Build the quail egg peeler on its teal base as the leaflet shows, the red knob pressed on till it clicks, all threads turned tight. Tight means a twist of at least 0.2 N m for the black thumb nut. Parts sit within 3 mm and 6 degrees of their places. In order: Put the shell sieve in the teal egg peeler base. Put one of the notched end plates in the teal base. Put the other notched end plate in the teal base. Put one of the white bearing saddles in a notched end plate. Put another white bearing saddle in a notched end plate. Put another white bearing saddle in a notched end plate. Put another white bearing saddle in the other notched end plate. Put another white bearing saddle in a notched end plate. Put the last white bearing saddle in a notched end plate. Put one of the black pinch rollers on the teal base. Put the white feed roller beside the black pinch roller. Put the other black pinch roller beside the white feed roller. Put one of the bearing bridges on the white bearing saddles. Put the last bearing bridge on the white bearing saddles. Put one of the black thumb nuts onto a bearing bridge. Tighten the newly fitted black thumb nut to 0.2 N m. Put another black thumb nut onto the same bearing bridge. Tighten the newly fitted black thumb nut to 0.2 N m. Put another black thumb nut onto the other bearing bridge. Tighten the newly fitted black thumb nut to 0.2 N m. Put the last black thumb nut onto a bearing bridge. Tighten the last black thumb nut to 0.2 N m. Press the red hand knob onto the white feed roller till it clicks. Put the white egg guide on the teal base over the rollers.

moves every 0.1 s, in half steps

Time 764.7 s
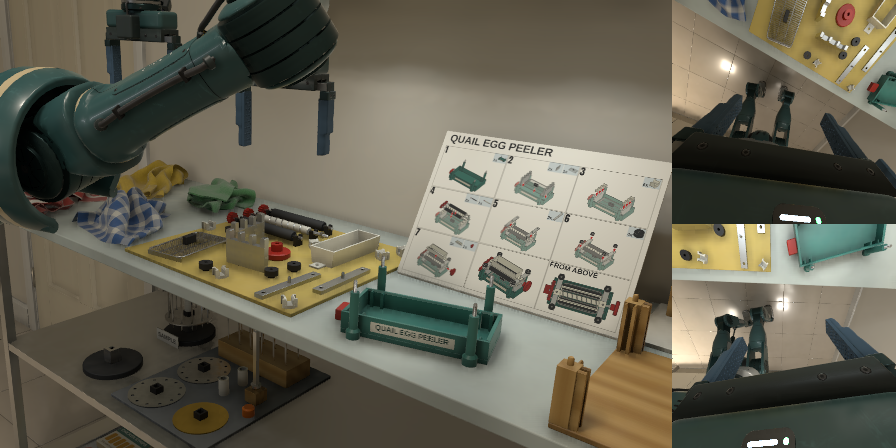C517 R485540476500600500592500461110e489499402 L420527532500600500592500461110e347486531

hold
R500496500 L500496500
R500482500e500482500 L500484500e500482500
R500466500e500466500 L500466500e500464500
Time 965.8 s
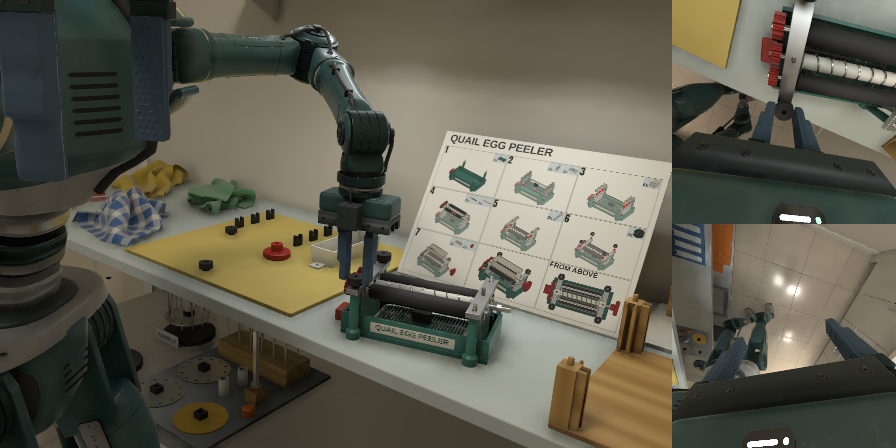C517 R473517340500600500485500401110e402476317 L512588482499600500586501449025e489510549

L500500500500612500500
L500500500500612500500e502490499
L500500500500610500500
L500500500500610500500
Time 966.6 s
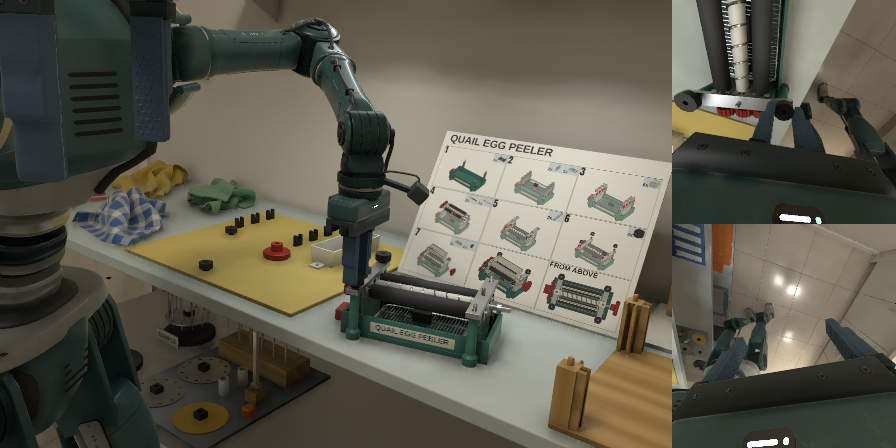C517 R472517340500600500485500401110e402476317 L511588482499600500451500413025e490507548

L499500498497612499500
L499500498500612500500e502492499
L499500498500610500500
L499500498500610500500
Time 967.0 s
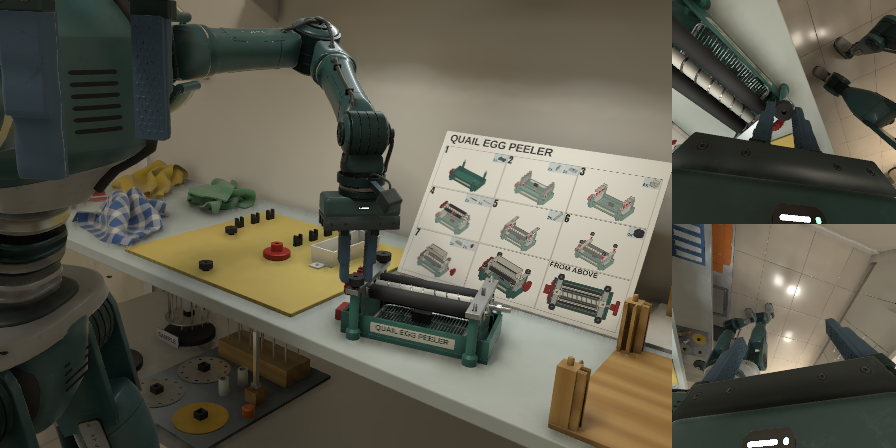C517 R473517340500600500485500401110e402475317 L512588482499600500401499488024e490506548

L497500499498610501500
L497500499498610501500e500492500
L497500499500610500500
L497500499500610500500
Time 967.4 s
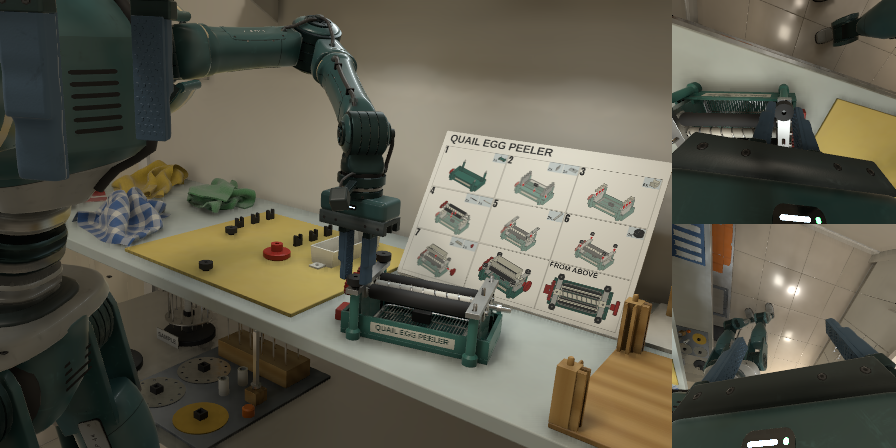C517 R473517340500600500485500401110e402476317 L512588482499600500424499565024e491505548

L497500499498610501500
L497500499498610501500e499492498
L497500499498612501500
L499500498498610501500
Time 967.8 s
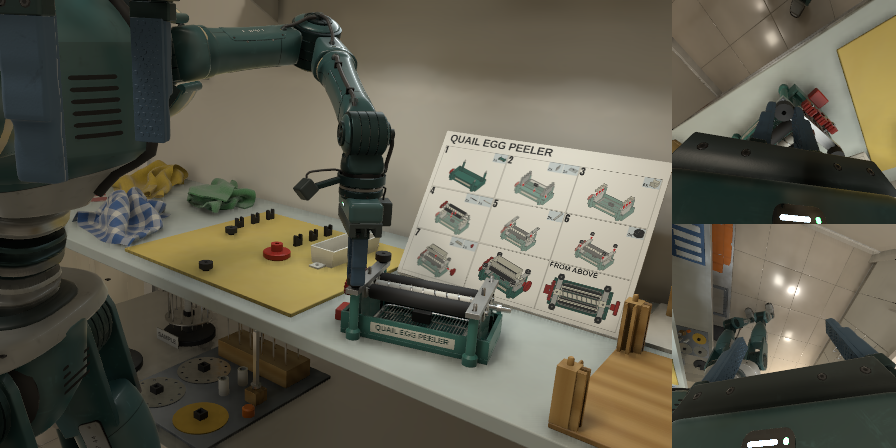C517 R472517340500600500485500401110e402476317 L512588482499600500496500600024e491504547

L499498498498610501500
L499498498498610501500e501494497
L499498498498610501500
L497498499498602501500
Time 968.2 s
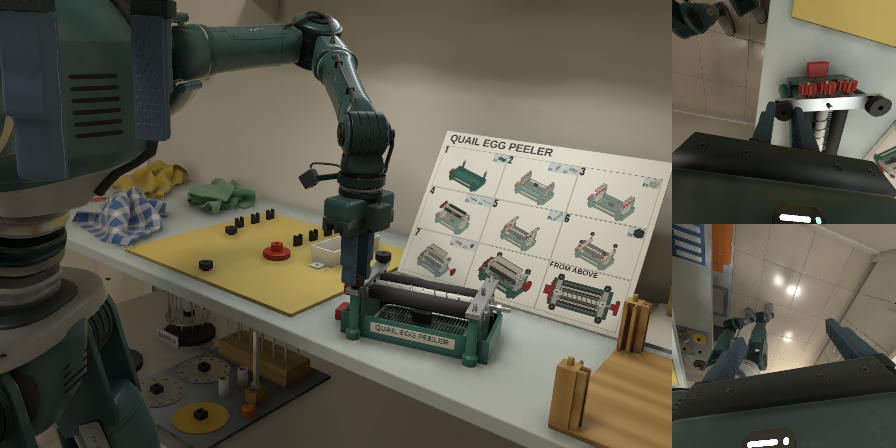C517 R473517340500600500485500401110e402476317 L512588482499600501570500571024e491504547

L497498499498566501500
L497498499498524501500
hold
hold
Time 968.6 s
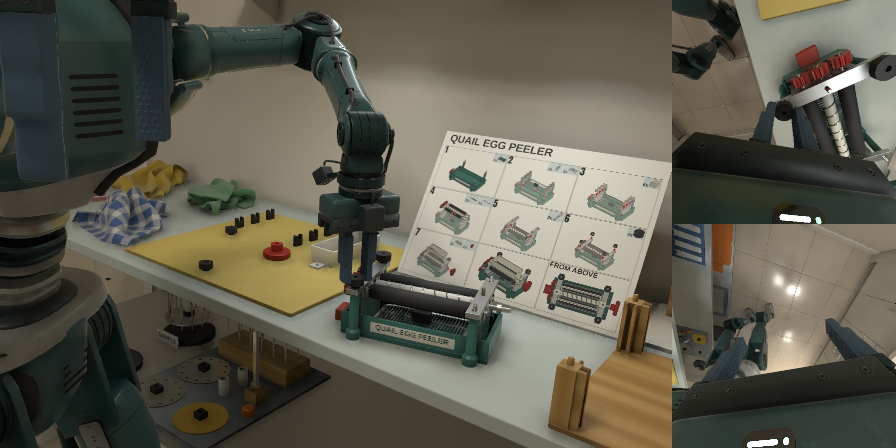C517 R473517340500600500485500401110e402476317 L512588482499600500588501548024e491504547

L499498498500454500511e501496497
L499498498500410500500
L498500501500392500500
L499502503501392502500e500504500
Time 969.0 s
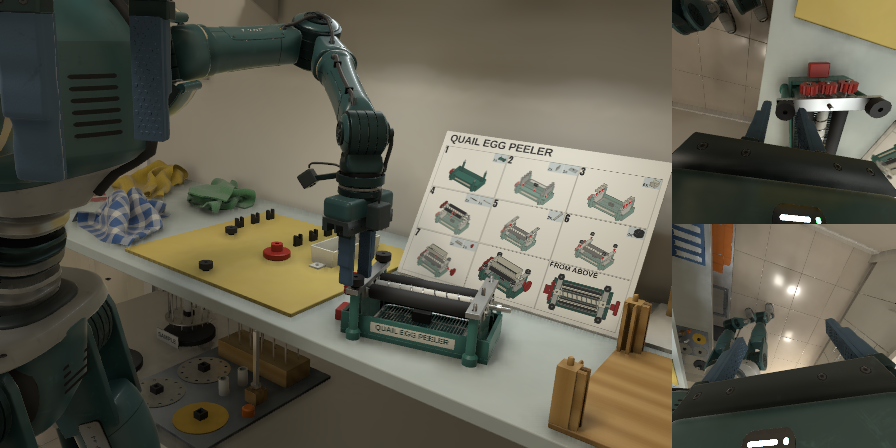C517 R472517340500600500485500401110e402476317 L511588481499600500552500585035e491505548

L501500502500394500500
L502500499500392500500
L500500500500392500500e499500503
L500500500500392500500
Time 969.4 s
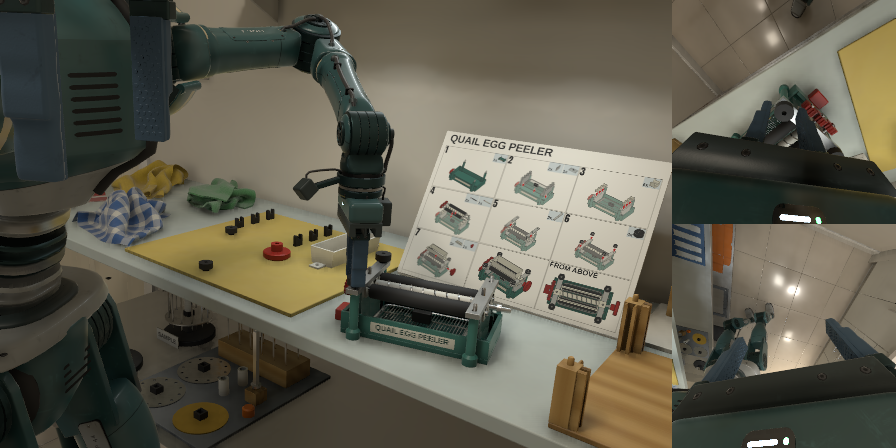C517 R473517340500600500485500401110e402476317 L511588482499600500474500597035e490505548

L500500500500394500500
L500500500501392502500
L500500500501392502500e500502500
L500500500500394500500
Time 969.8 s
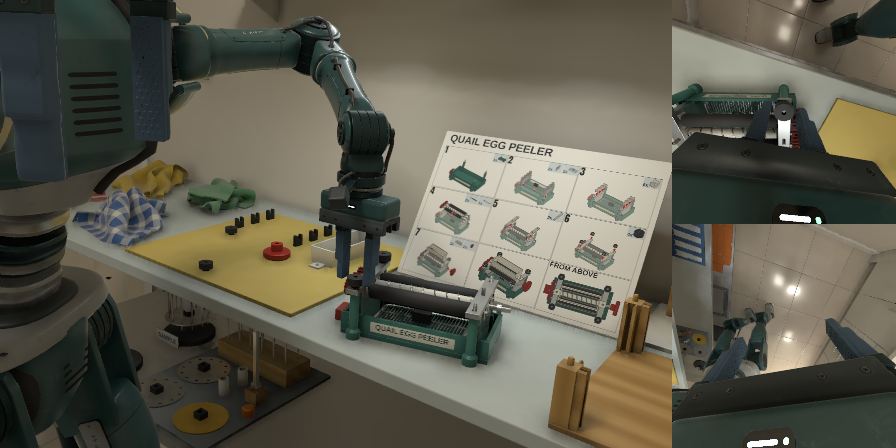C517 R473517340500600500485500401110e402476317 L511588482499600500413499549035e490506548

L500500500502394499500
L500500500501392502500e500502500
L500500500500392500500
L500500500500392500500
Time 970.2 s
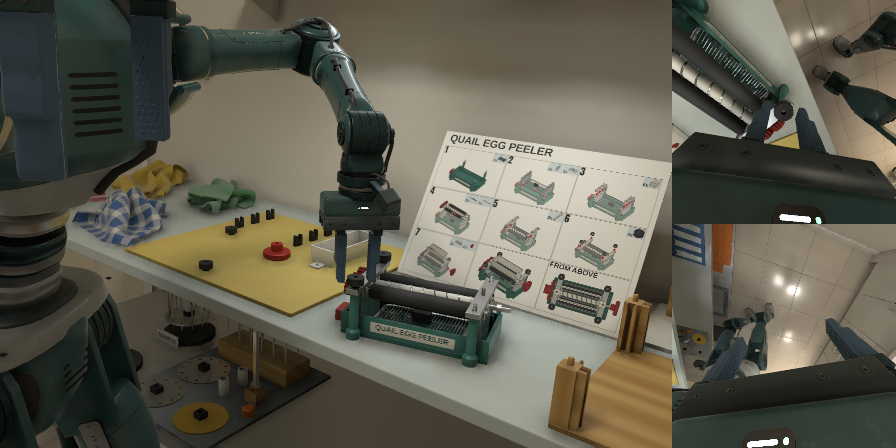C517 R473517340500600500485500401110e402476317 L512588482499600500404499471035e490507548

L500500500501394502500e500502500
L500500500501394502500
L500500500500394500500
L500500500500394500500e499502503
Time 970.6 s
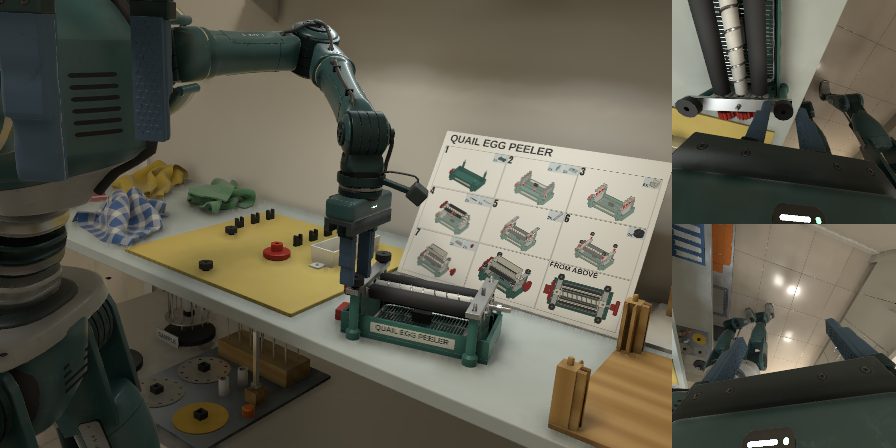C517 R473517340500600500485500401110e402476317 L511588482499600500454499411035e490508549

L500500500500392500500
L499500498500392500500
L500500500501394502500e499506498
L500500500501394502500
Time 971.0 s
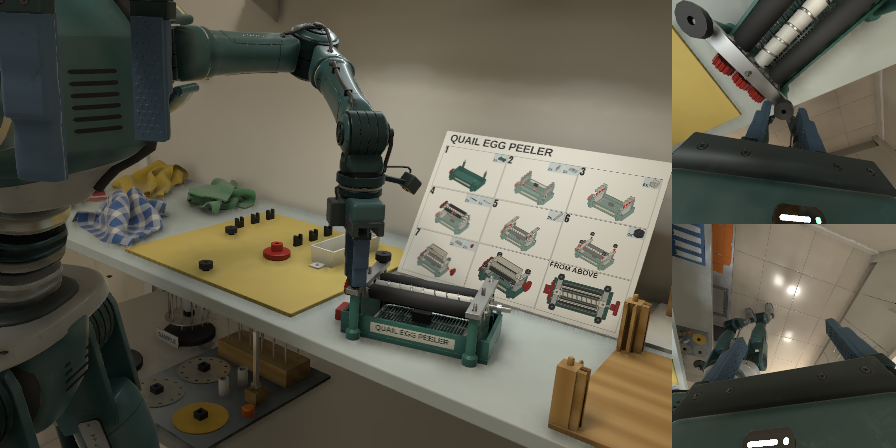C517 R473517340500600500485500401110e402476317 L511588482499600500532500405035e490509549

L500500500500394500500e499502503
L500500500500400500500
L500502500500438500500
L500502500500476500500
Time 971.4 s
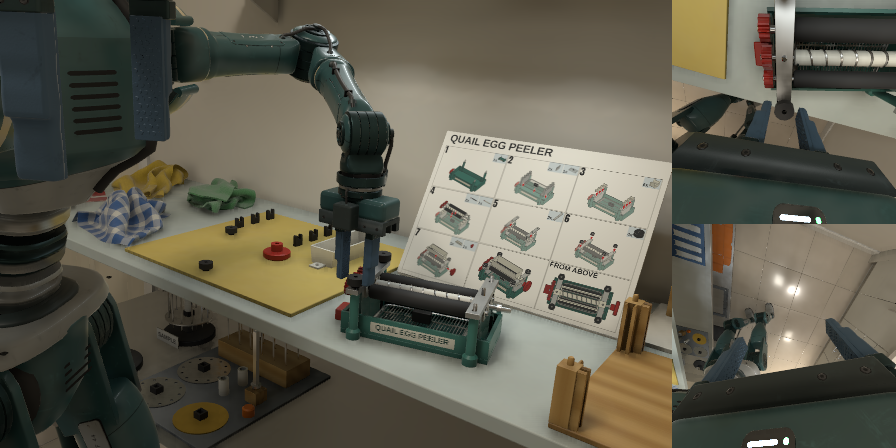C517 R472517340500600500485500401110e402476317 L511588482499600500584501445035e490510549

L500500500500496500500
hold
hold
L500500500500546500465
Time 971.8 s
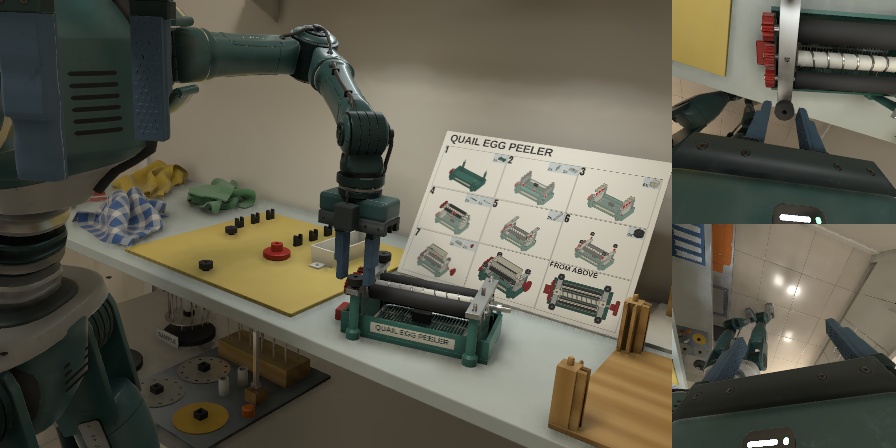C517 R473517340500600500485500401110e402476317 L511588482499600500582501443035e490510549

L500500500500594500500e503492495
L500500500500610500500
L500500500500610500500
L500500500500612500500e502492499
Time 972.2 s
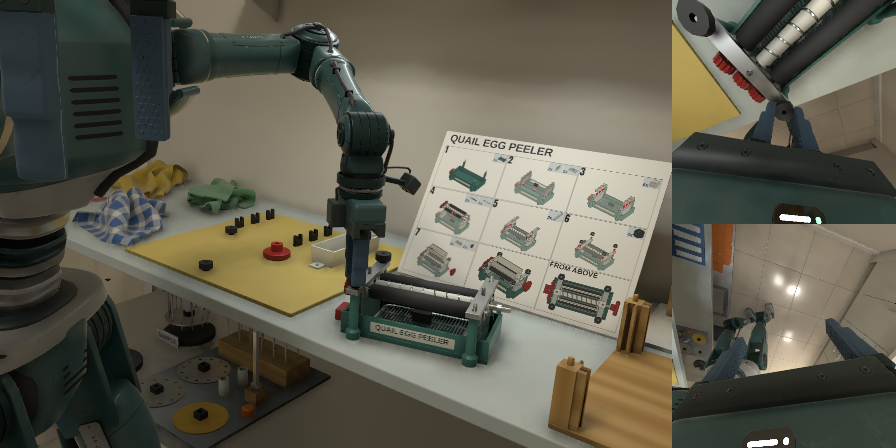C517 R473517340500600500485500401110e402476317 L511588482499600500525500403024e490509549

L500498500499612498500
L500498500497612499500
L499498498498612501500
L499498498500612500500e503494495
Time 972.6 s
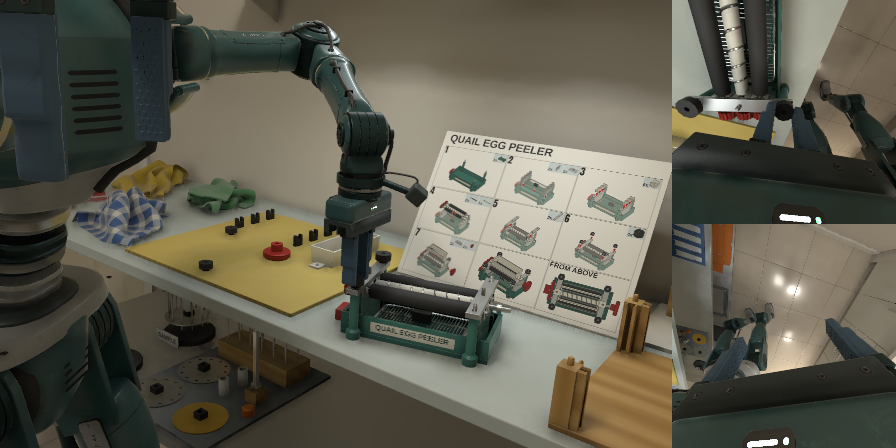C517 R473517340500600500485500401110e402476317 L511588482499600500437500423024e490508549

L499498498498610501500
L499498498498610501500e500492500
L499498498498612501500
L499498498498612501500
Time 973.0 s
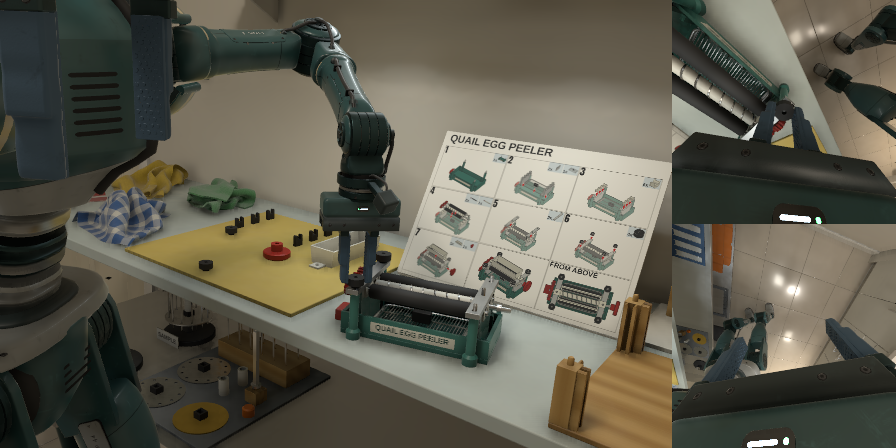C517 R473517340500600500485500401110e402476317 L512588482499600500400499495024e490507548

L499498498498612501500e500494500
L499498496498612501500
L497498497498612501500
L497498497498612501500e500494500
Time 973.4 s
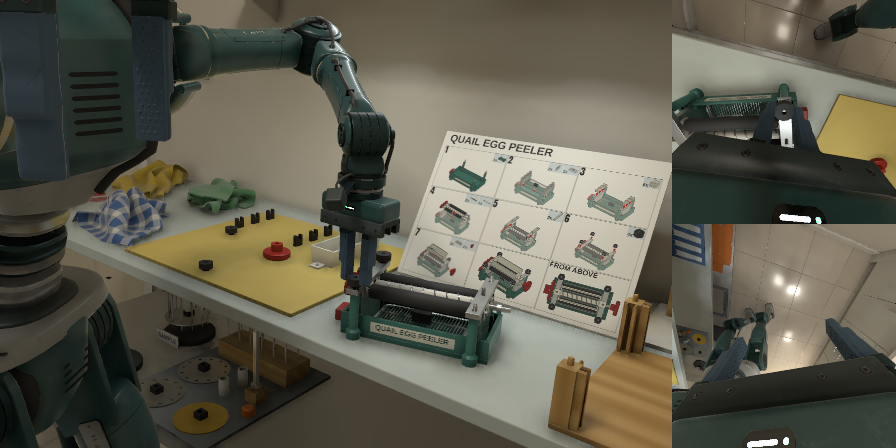C517 R473517340500600500485500401110e402476317 L512588482499600500429499570024e491506548

L497498499498612501500
L497498499498612501500
L497498499498604501500e499494503
L497498499498566501500
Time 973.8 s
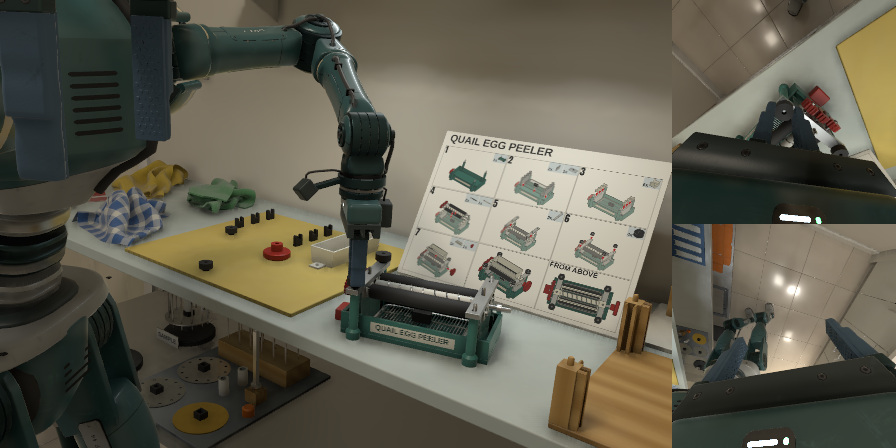C517 R473517340500600500485500401110e402476317 L512588482499600500497500600024e491505548

L497498499498526501500
hold
hold
L497498499500504500511
hold
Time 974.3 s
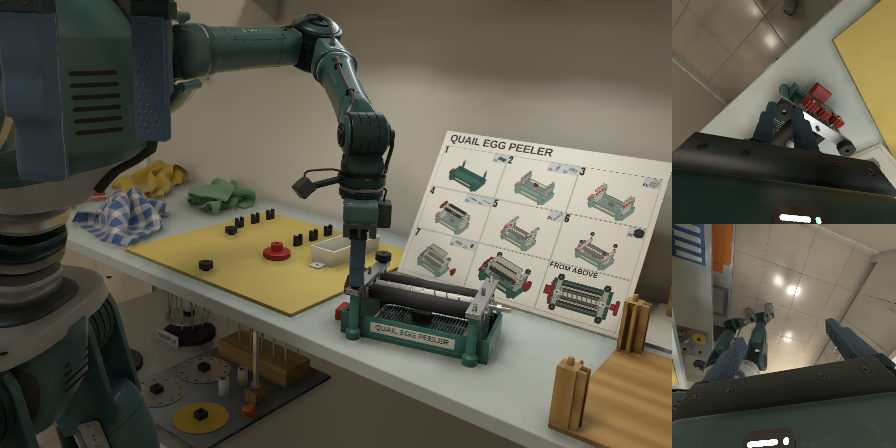C517 R473517340500600500485500401110e402476317 L512588482499600500502500600027e491505548

hold
hold
hold
hold
hold
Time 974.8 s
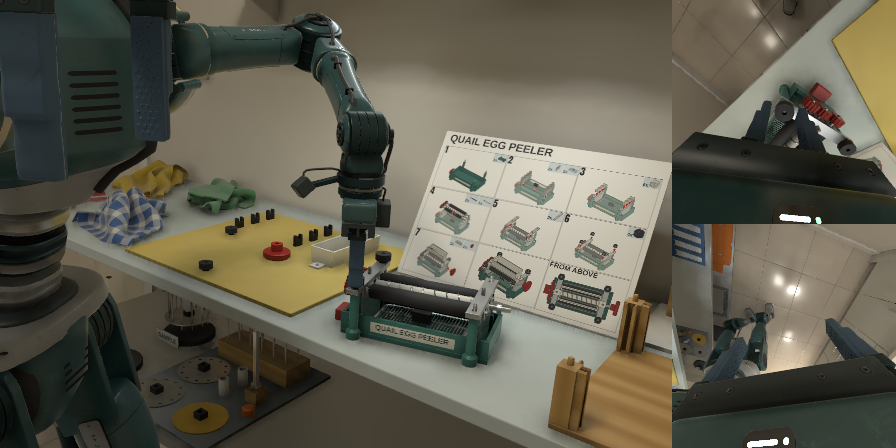C517 R473517340500600500485500401110e402476317 L511588482499600500503500600035e491505548

L499478503500498500504
L497458511500496500500
L491460545500484500500
L485474580500472500500
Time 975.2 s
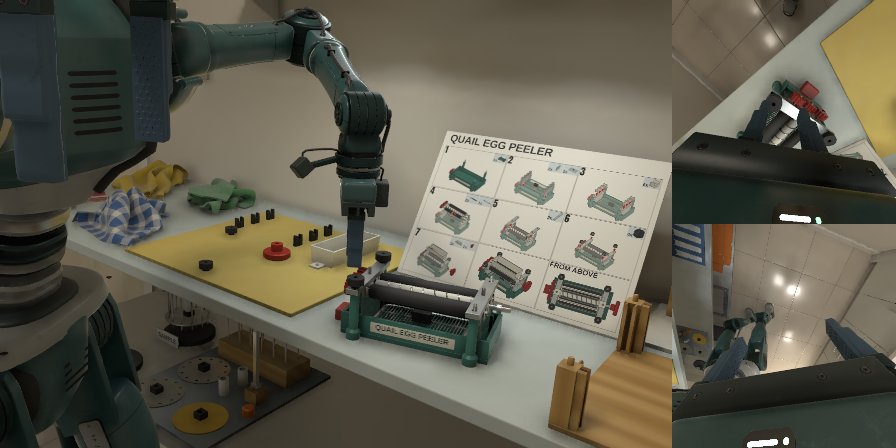C517 R473517340500600500485500401110e402476317 L510581488499600500495500600039e486503552

L481488600500466500500
L478496603500466500500
L477498601502466499500
L475498602503466501500
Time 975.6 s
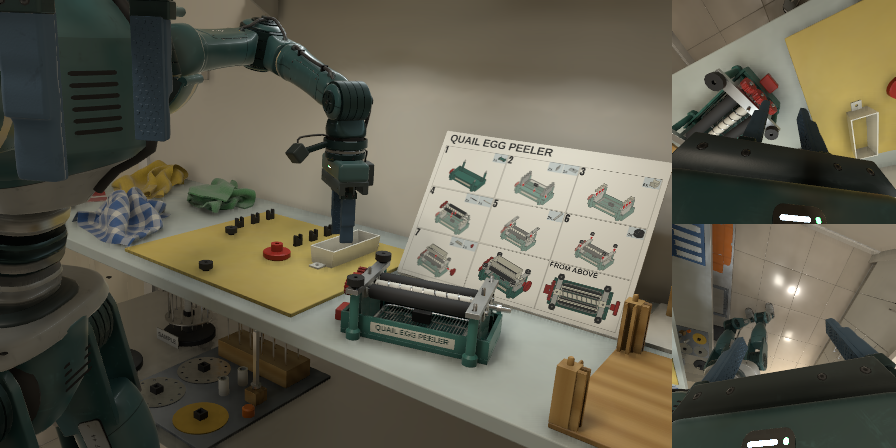C517 R473517340500600500485500401110e402476317 L505580510500600499469500595039e465507568

L471500601501464502500
L469504602502464499500
L466506600502464499500e389538520
L463506597503464501500e393542512
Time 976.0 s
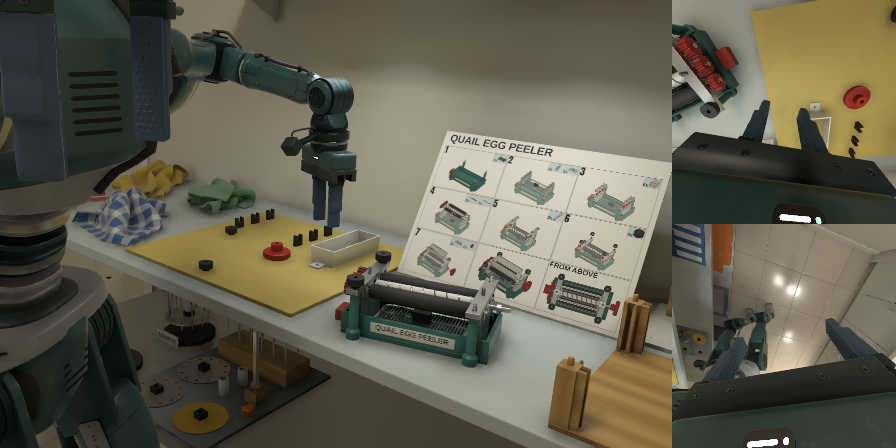C517 R472517340500600500485500401110e402476317 L498581532500600499445500583039e441514575

L458508595503462501500e396540503
L454510594502464499500e401532493
L449514593502464499500e402530486
L446516590501464502500e411526482
